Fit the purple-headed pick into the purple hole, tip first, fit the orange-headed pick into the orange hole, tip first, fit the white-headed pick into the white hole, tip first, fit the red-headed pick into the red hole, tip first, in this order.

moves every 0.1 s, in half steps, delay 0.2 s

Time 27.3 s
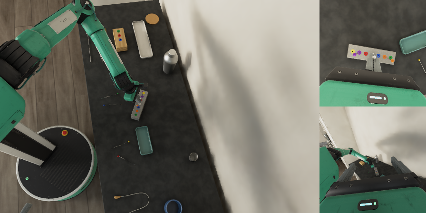C568 R442670244544507590590502456110e359737185 L499804382537592489471500404000e429712455

hold
L497498500500500500516
hold
hold
hold
L493494501
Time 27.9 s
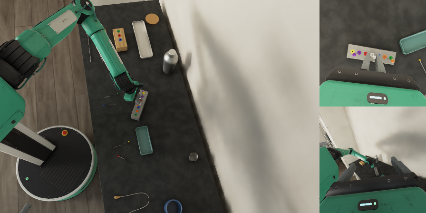C568 R442670244544507590590502456110e359737185 L499804382537592489471500404017e429712455

L480488504
L465478509
L451464513e460482521
L441450517500500500524e420508527
L440438520e393532523
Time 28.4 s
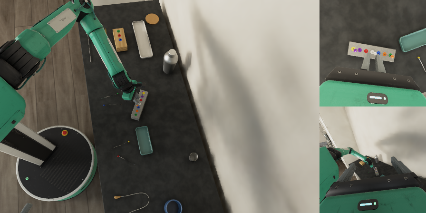C568 R443670244543507590590502456110e359737185 L496802383537592489471500404017e427709457

L449434517502500499500e396544511
L461446513e416544501
L472462508e445534494
L486480502e472522495
Le492510497
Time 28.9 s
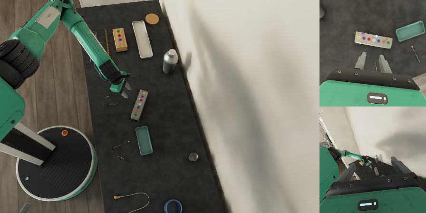C568 R442670244544507590590502456110e359737185 L482788388537592489471500404041e402716461

hold
L497498500
hold
L496498495498500501500
L494500484491500502500
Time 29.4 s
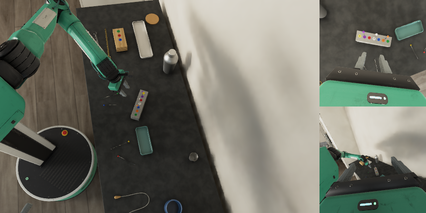C568 R442670244543507590590502456110e359737185 L481786388537592489471500404041e398719461

L493502467484500503500
L488504449475498505500
L485502434467498507500
L484498417458496510500e509520492
L482492402449494512500e512524490
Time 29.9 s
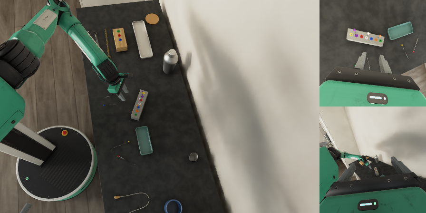C568 R442670244544507590590502456110e359737185 L480787380534591477472486405041e399721460

L483482391442492513500e511530485
L485470384436488515500e511534482
L489456380429484519500e514534480
L495442380425480523500e516540476
L506430387422476525500e519542473
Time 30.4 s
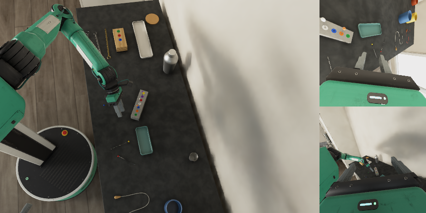C568 R442670244544507590590502456110e359737185 L476781349528569433487434426041e401730456

L518422398420470529500e522544470
L531418413421466534500e525544468
L542422429420462539500e527546464
L554432446423458545500e529546460
L562452462428454551500e530548455
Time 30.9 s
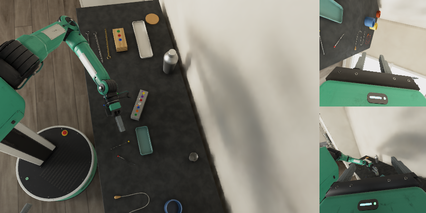C568 R442670244544507590590502456110e359737185 L483762323539520410525404490041e407741448

L566474472435452556500e532548451
L564500479442452561500e536544450
L558528485451454566500e541538449
L546554486461456568500e545532451
L531576484469458571500
